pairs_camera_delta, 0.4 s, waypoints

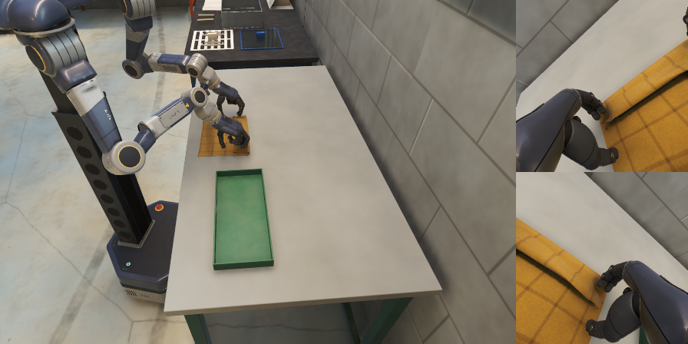R -93 -102 1185, 1 73 68, 100 -5 5, 54, tips 15 12 124, 24 81 125, 6 81 125, -10 40 66, -21 39 59. L -117 -248 1341, 1 73 68, -100 5 -5, 56, tips 15 -12 125, 23 -85 124, 7 -81 126, -10 -41 64, -22 -39 59. Base. Camera 1630, -1 -73 -68

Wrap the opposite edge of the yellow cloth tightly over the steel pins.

R: position x=-91 y=-4 z=-9 rotation rx=+0.0 ry=+0.2 rz=-0.3 grip=+1 thumb thumb_x=+0 thumb_y=-1 thumb_z=+0 index index_x=+0 index_y=+0 index_z=+0 middle middle_x=+0 middle_y=+0 middle_z=+0 ring ring_x=+0 ring_y=+0 ring_z=+0 little little_x=+0 little_y=+0 little_z=+0 | L: position x=-83 y=-5 z=-10 rotation rx=+0.1 ry=+0.6 rz=-0.7 grip=-1 thumb thumb_x=+0 thumb_y=+0 thumb_z=+0 index index_x=+1 index_y=+4 index_z=+1 middle middle_x=+0 middle_y=+0 middle_z=+0 ring ring_x=+0 ring_y=+1 ring_z=+2 little little_x=+0 little_y=+0 little_z=+0 | base forward=+0 left=+0 turn_left=+0.0
